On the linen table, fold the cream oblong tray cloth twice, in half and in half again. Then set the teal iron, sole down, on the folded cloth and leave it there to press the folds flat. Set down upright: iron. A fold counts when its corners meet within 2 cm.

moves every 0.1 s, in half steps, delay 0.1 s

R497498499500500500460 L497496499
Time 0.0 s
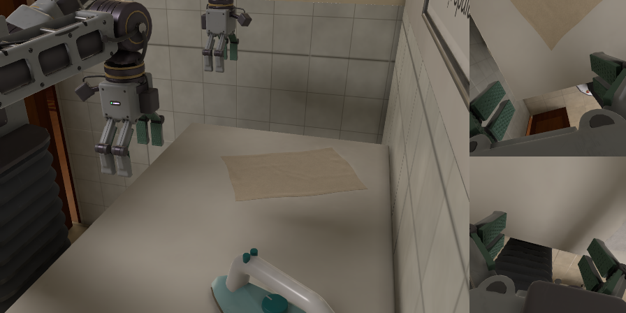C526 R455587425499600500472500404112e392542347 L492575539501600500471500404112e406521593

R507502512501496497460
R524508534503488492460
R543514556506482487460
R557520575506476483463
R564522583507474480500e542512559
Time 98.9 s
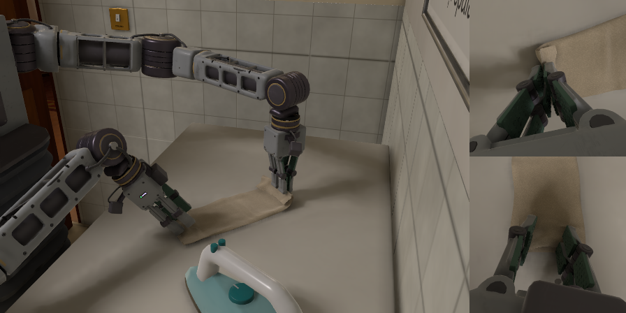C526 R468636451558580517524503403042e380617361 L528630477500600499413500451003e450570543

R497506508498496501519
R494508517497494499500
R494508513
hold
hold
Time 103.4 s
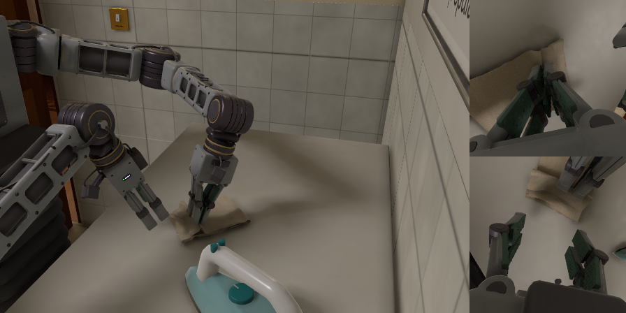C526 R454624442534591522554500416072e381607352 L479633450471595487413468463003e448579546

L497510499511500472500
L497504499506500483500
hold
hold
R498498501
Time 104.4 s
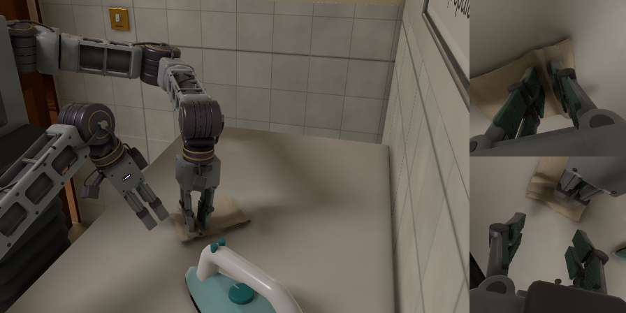C526 R454624442534591522554500416072e381607352 L478635449496600497408495461027e448577547

L497496499
hold
hold
hold
L497502499501500497500
L496506500
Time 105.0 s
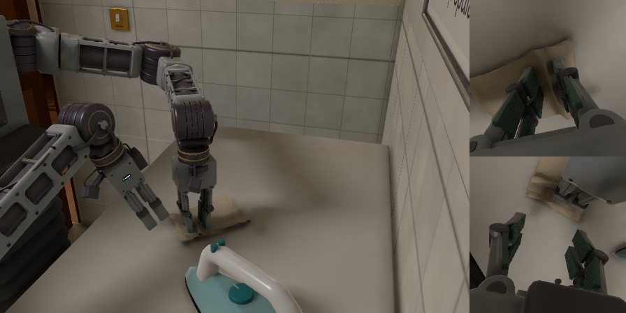C526 R454625442534591522554500416072e381607352 L478635449499600499408498461026e448576546

L496506501501500497500
L498504501
hold
hold
L496500500500500500523
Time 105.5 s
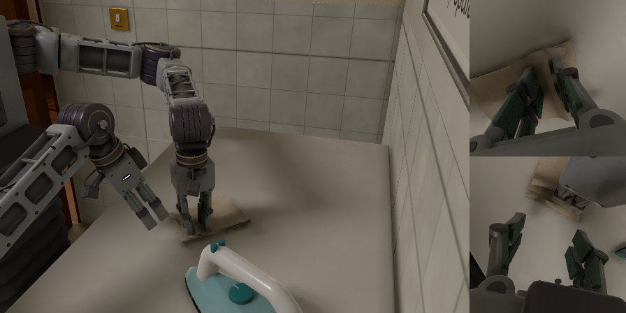C526 R454624442534591522554500416072e381607352 L478636449500600499408500461026e448576546

L494502500
L494502500
L496502500
hold
hold
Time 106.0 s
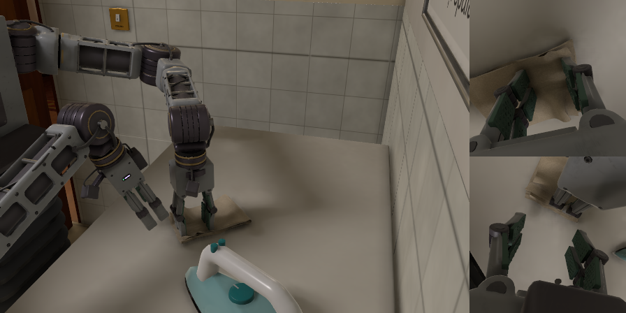C526 R454624442534591522554500416072e381607352 L477637449500600499408500461049e448577546

L498488501
L497476503e503488497
L494464511e501480508
L484458521
L477466535
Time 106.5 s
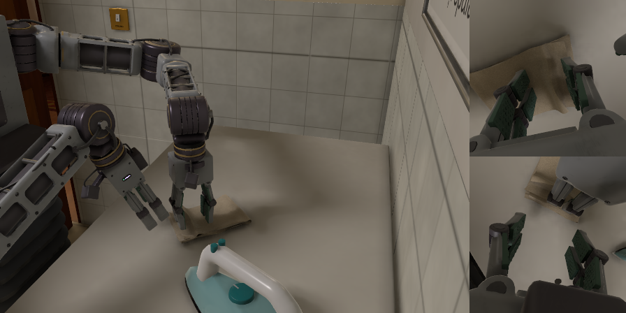C526 R454624442534591522554500416072e381607352 L477631451500600499408500461049e448574547

L473482542
L478490536
L484492525
hold
L496498501
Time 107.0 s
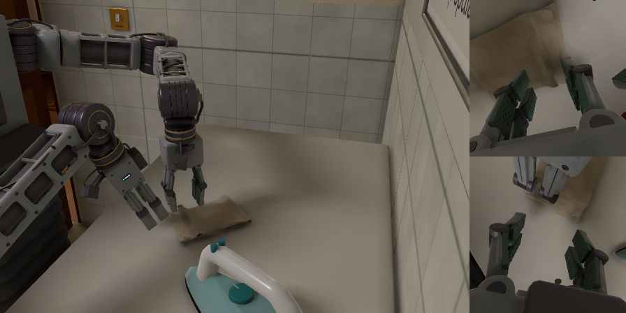C526 R454624442534591522554500416072e381607352 L472628459501600499408500461049e446572557

hold
hold
L500514500500494500481
L502530499500490500500
L500534500500492500500
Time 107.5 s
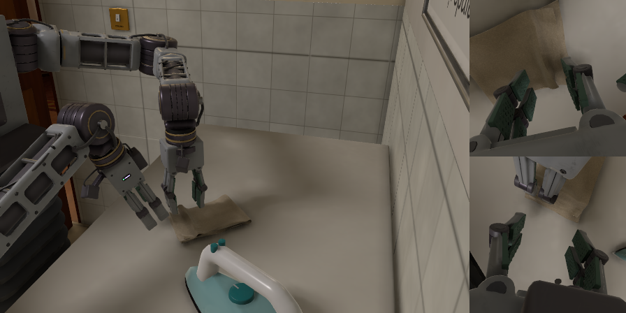C526 R454624442534591522555500416072e381607352 L472630459500600499409500458047e445573557

L500528500
L500518500
L498510501
hold
hold
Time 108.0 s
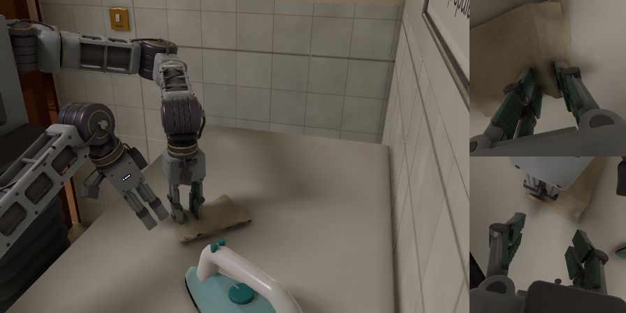C526 R454624442534591522554500416072e381607352 L472636459500600499410500456030e445576557

hold
L498502501500500500526
L498506501
hold
hold
hold
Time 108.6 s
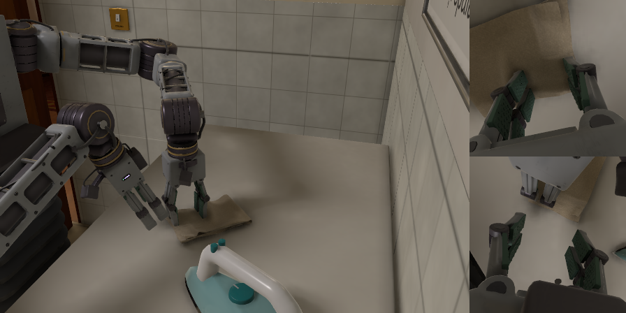C526 R453624442534591522554500416072e381607352 L472637459500600499410500456056e445576557

hold
L496492501
L494480502
L492466507
L488454513500498500500
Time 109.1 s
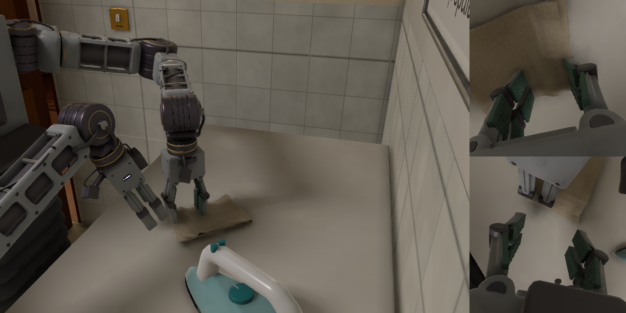C526 R454625442534591522554500416072e381607352 L472634460500600499410500456056e445576557

L484452521500496500500e496478519
L481460524500496500500
L483470522500496500500
L487478516
L492488507
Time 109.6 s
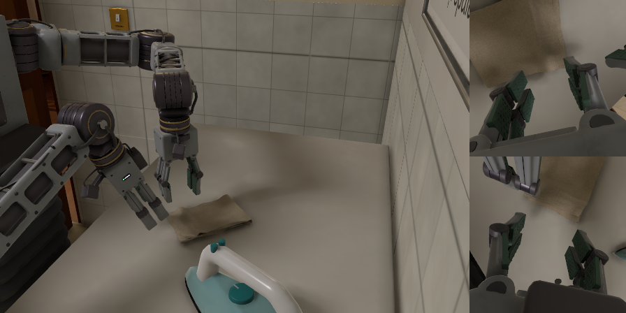C526 R454624442534591522554500416072e381607352 L468625466501600499412500453056e443571563

hold
hold
R508474486495490498500 L491500514492502497500
R519450471489480498500 L482504532483506494500
R526432462485472501500 L476506548476508492500e444514588
